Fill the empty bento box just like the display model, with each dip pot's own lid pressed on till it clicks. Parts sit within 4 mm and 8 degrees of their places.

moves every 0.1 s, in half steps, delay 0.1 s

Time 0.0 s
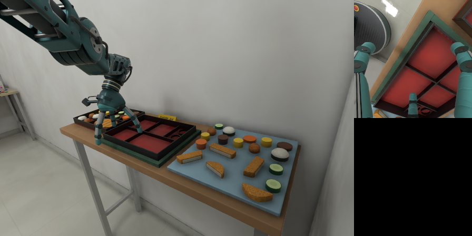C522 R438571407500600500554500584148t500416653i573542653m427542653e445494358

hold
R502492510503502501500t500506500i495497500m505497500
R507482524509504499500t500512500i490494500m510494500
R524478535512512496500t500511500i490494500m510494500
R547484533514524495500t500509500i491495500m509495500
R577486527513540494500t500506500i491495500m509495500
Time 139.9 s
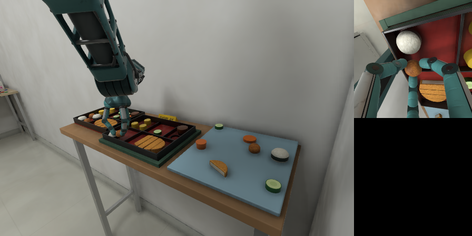C522 R438574411497595470599508513029t500478653i520511653m479512652e461515365

R500510500
R500502500
hold
hold
Rt500503499i497499499m503498499
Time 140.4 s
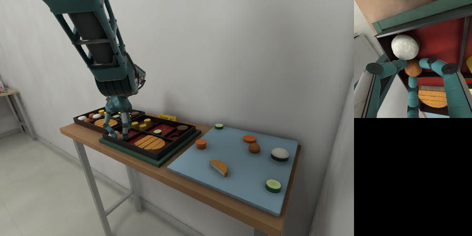C522 R438578411496596471599508513030t500478653i520511653m479512652e461515365

Rt500501500i499500500m501500500
Rt500499500i501500500m499500500
Rt500498500i501501500m499501500
Rt500498500i502501500m498501500
Rt500497500i502501500m498501500
Rt500497500i503501500m497502500
Rt500497500m499501500
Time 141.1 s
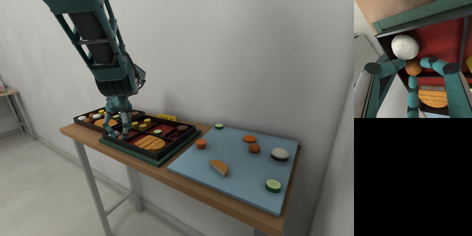C522 R438578411496596471599508513035t500475653i522513653m476514653e461515365

Rm501500500
hold
R500490500
R500462500
R502442499
R504446499502502499500
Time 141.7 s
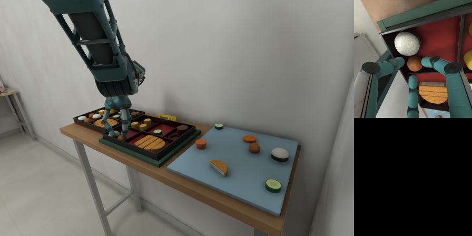C522 R438573412496596471599508513039t500472653i524514653m476514653e461515365

R516458494504508499500
R536468487510520502500
R563476478515532503500
R593482468518540500500
R613486459517544499500
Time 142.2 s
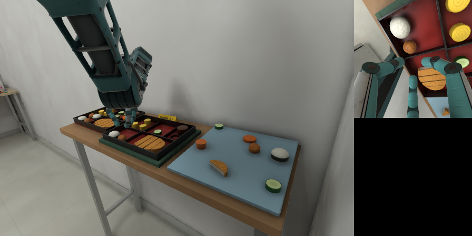C522 R447564409492598481600508497039t500472653i524514653m476514653e465521357

R620490459516544497500
R621492460515542496500
R619496461513538494500
R619498461511536491500
R621500463508536491500
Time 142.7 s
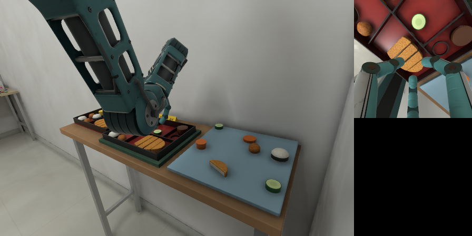C522 R478561399490599498592508462039t500472653i524514653m476514653e475529338

R622502462507534489500
R622504462505532490500
R619506461502530490500
R621506463501530492500
R621508463499528493500
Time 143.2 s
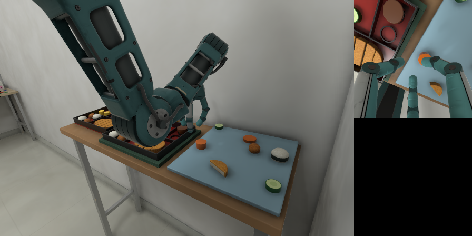C522 R512562388499600505576504435039t500472653i524514653m476514653e483530330

R621510463498526494500
R619512464496526495500
R621516466495524497500
R613518467496522498500
R596520471496516501500
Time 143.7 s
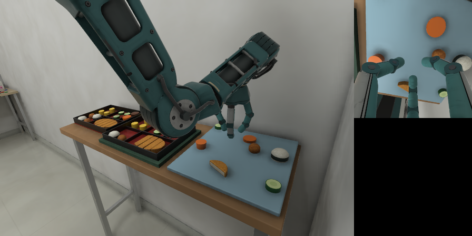C522 R540565379502600502561501421039t500472653i524514653m476514653e494526331

R570520477497510503500
R541522486496506501500
R519520494
R504510499
R500502500
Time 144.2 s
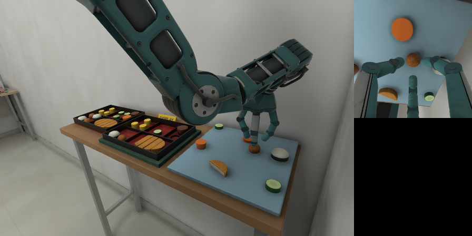C522 R554571375500600499555499416039t500472653i524514653m476514653e504521332

hold
hold
R501520502
R500538503
R498538501
R500524500
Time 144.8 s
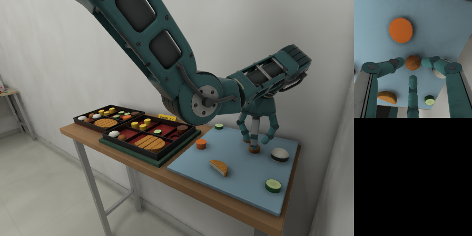C522 R554574375500600499555499416039t500472653i524514653m476514653e504522332

R500512500
R500504500
hold
hold
Rt500506500i495497500m504497500
hold
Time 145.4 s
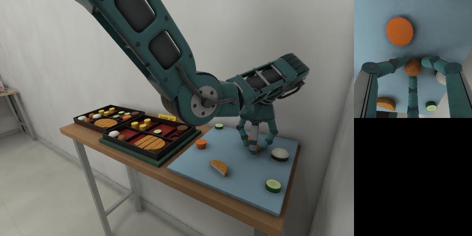C522 R554578375500600499555499416038t500473653i524514653m476514653e504522332

Rt500506500i495497500m505497500
Rt500502499i497498499m502499499
Rt500505497i493496496m506496497
hold
Ri494497497
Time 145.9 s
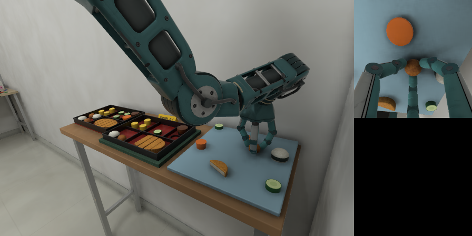C522 R554578375500600499555499416030t500477652i520512653m479512652e504522332

hold
Rt500504499
hold
hold
R500470500
R500444500
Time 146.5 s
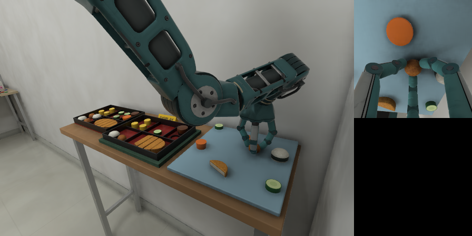C522 R554578375500600499555499416029t500477652i520511652m480512652e504522332

R494440502
R484454506503496500500
R462464517504490499500
R437470528505484496500
R409478541506476495500
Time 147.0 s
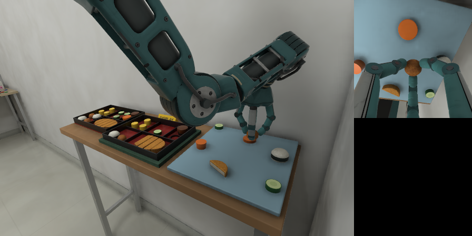C522 R550565377501600501557500418029t500477652i520511652m480512652e502522332

R390484549506470495500
R379490553506466495500
R379492553506466495500
R379494553507466496500
R379496553506464498500
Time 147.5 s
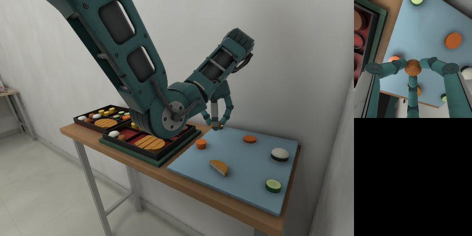C522 R523561389506600507577500436029t500477652i520511652m480512652e487528332

R379498553506462498500
R379498553505464496500
R379500553505464496500
R381502554505464496500
R381504554505462496500
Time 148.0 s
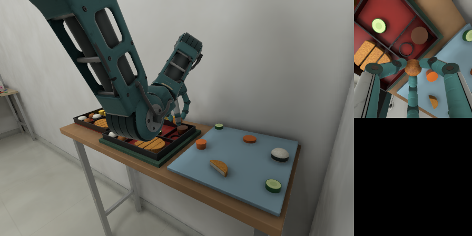C522 R488561404507599514594498467029t500477652i520511652m480512652e475530336

R381506554505464496500
R382508553505464496500
R381510554505462496500
R381512554505462496500
R384514552503464497500
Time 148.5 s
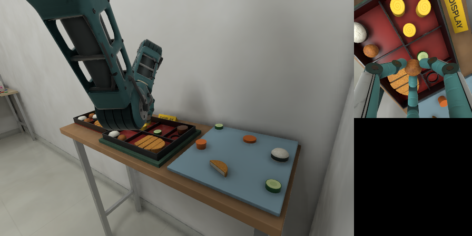C522 R461562417506598519600495496029t500477652i520511652m480512652e468528344

R401516545503468497500
R422518535503474497500
R451524523503484500500
R475530511501492502500
R493542504
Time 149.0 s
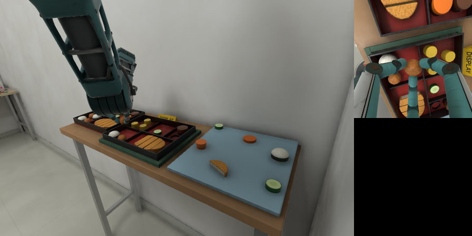C522 R437568427504597522597492521029t500477652i520511652m480512652e459523354

R498548501
R502544499
R502530499
R502514499
R500504500
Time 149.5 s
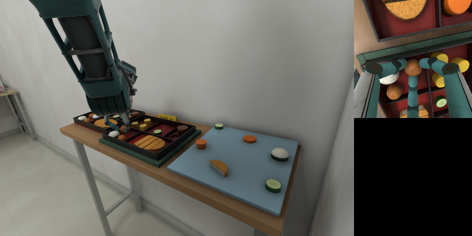C522 R436577428503597522597492522029t500477652i520511652m480512652e459523353

R500500500i495497498m505496497
hold
Rt500503499i497498499m504497498
Rt500501500i499499500m501499500
Rt500499500i501500500m500500501
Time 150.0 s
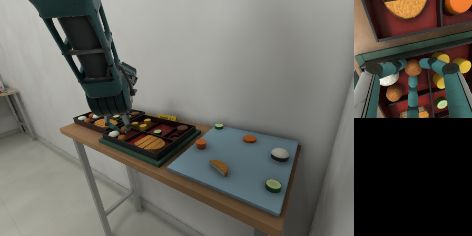C522 R436578428503597522597492522029t500477652i520512652m480512652e459523353

Rt500499500m499501500
Rt500498500i501501500m498501500
Rt500497500i502501500
Rt500497500m498501500
Rt500497500m499500500
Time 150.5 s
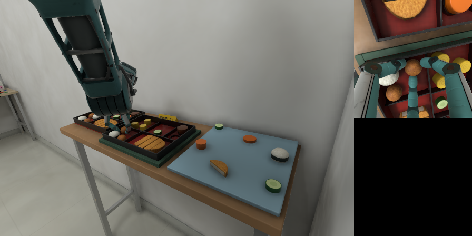C522 R436578428503597522597492522034t500476652i522513653m477513653e459523353

Rt500497500
hold
R498496501t500497501
R498472501
R500446500t500497501
R506442498500502500500
R515454493499506498500t500500499
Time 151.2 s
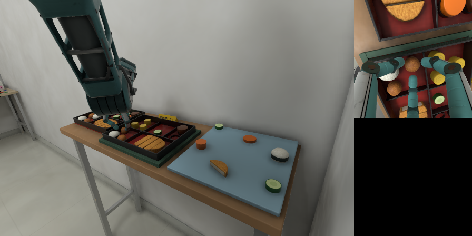C522 R436572428503597522597492522038t500472653i523513653m477514653e459523353

R537466482498516501500t500501500
R563472470497526503500t500501500
R593480455497536505500
R612486447497544505500
R620492440497548505500
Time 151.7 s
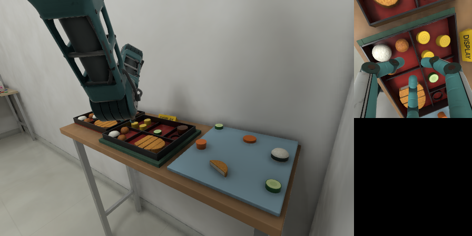C522 R448563422505598520600494505037t500472653i523513653m477514653e464526348

R621492442497550505500
R621494442495550504500
R621496442495548504500
R621500442495548504500
R622500443495548504500
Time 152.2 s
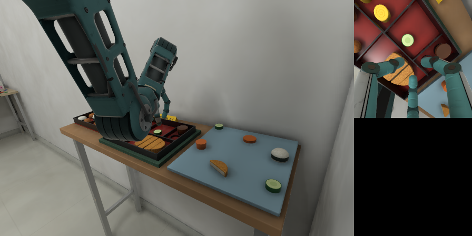C522 R480561406507599515593499463037t500472653i523513653m477514653e472531334

R622502443495548504500
R624502442497550505500
R623504440497550505500
R622506443495548504500
R622508443495548504500
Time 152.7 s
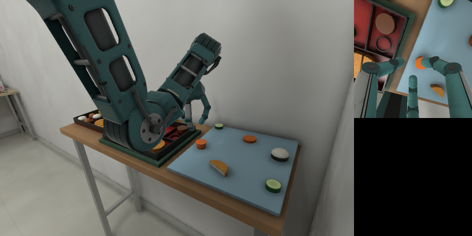C522 R511562391506599509568503427037t500472653i523513653m477514653e479531328

R624508442495548504500
R624508442495548504500
R624510442494548505500
R622514443495550504500
R618516444495548504500
